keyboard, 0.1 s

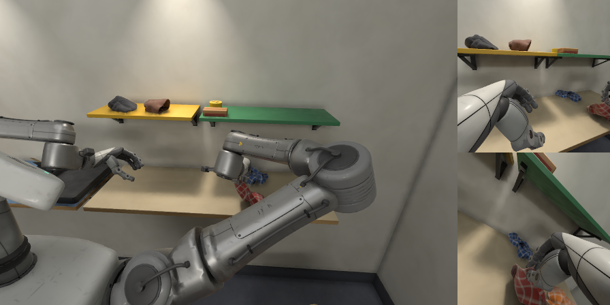R 49 479 772, 12 94 32, 33 -34 88, 0, tips 17 43 133, 25 58 135, 6 61 135, -11 55 132. L -330 420 734, 65 75 14, -7 24 -97, 50, tips 13 -18 134, 25 -84 135, 7 -83 135, -11 -84 132. Base. Camera 622, 1 42 91, 100 -2 0

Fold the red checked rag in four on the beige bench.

R> a1 r14 w2 q1 L> x1
